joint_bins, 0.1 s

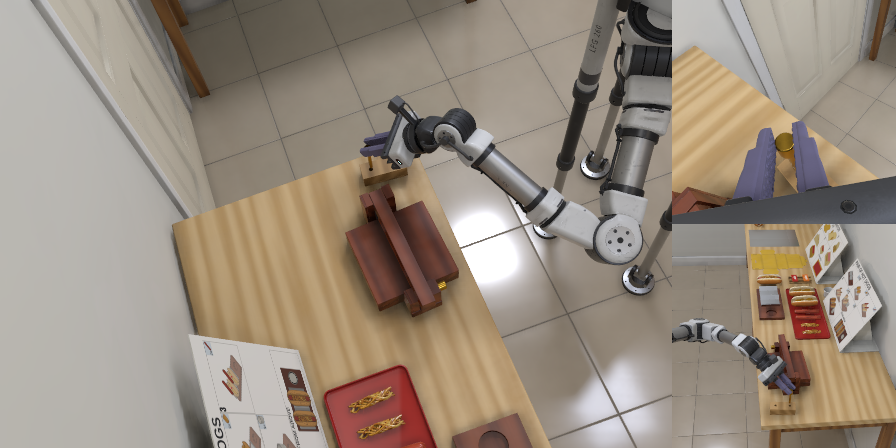R joints -29 65 80 124 128 59 -22, 647 -384 126, 31 -77 -56, -94 -35 -3, 16. Torso joints 634. Base. Camera 1232 269 1456, -27 -39 -88, -64 76 -14

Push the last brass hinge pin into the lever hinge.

129 141 123 129 118 132 141 1 128 128 128 128
